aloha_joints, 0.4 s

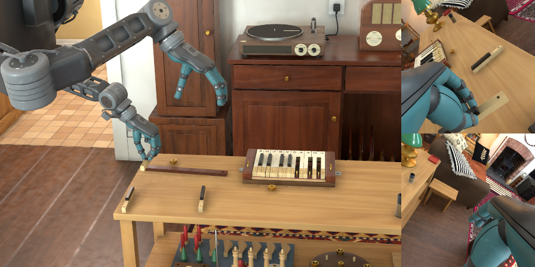R joints 82 31 -75 101 -129 87 -113, 587 -60 465, 0 0 -100, 100 0 0, 96, tips 15 -12 123, 21 106 124, 4 106 125, -13 107 122. L joints -50 15 2 130 -2 -43 22, 262 286 111, 1 -1 -100, -99 -12 -1, 7, tips 15 -36 125, 24 -58 125, 7 -58 126, -10 -41 58. Torso joints 514. Base. Camera 1133 -1503 1019, -33 86 -39, 94 34 -4
[-0.875, 0.262, 0.030, 2.260, -0.032, -0.753, 0.382, 0.07, 0.015, -0.036, 0.125, 0.024, -0.058, 0.125, 0.007, -0.058, 0.126, -0.010, -0.041, 0.058, 1.426, 0.534, -1.316, 1.770, -2.258, 1.523, -1.977, 1.00, 0.015, -0.012, 0.123, 0.021, 0.106, 0.124, 0.004, 0.106, 0.125, -0.013, 0.107, 0.122, 0.514, 0.000, 0.000, 0.000]

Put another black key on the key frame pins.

[-0.866, 0.262, 0.028, 2.259, -0.031, -0.758, 0.381, 0.00, 0.016, -0.050, 0.120, 0.023, -0.053, 0.124, 0.006, -0.051, 0.123, -0.010, -0.042, 0.056, 1.429, 0.532, -1.315, 1.763, -2.258, 1.521, -1.983, 1.00, 0.015, -0.012, 0.123, 0.021, 0.106, 0.124, 0.004, 0.106, 0.125, -0.013, 0.107, 0.122, 0.514, 0.004, 0.001, -0.006]
